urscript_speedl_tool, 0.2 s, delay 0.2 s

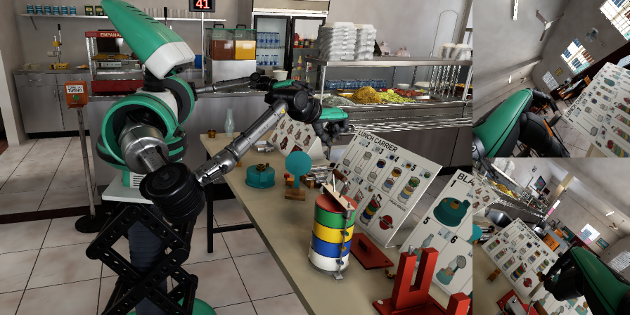R 262 287 909, 36 90 24, 74 -43 52, 0, tips 15 39 124, 16 54 125, 6 44 68, -10 41 60, -21 40 55. L 272 294 1453, 61 71 -36, -62 71 34, 96, tips 15 12 123, 21 -106 124, 4 -106 125, -13 -107 122, -28 -104 102. Base. Camera 646, 1 35 94, 100 -2 0

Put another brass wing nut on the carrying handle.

speedl(in_tool([0.000, 0.000, 0.000, 0.00, 0.00, 0.00]), a=5) # right
rq_move(255) # right
set_thumb([0.000, 0.000, 0.000]) # right
set_index([0.000, 0.000, 0.000]) # right
set_middle([0.000, 0.000, 0.000]) # right
set_ring([0.000, 0.000, 0.000]) # right
set_little([0.000, 0.000, 0.000]) # right
speedl(in_tool([0.000, 0.000, 0.000, 0.00, 0.00, 0.00]), a=5) # left
rq_move(0) # left
set_thumb([0.000, 0.000, 0.000]) # left
set_index([0.000, 0.000, 0.000]) # left
set_middle([0.000, 0.000, 0.000]) # left
set_ring([0.000, 0.000, 0.000]) # left
set_little([0.000, 0.000, 0.000]) # left
set_base([0.119, -0.120, -0.47])
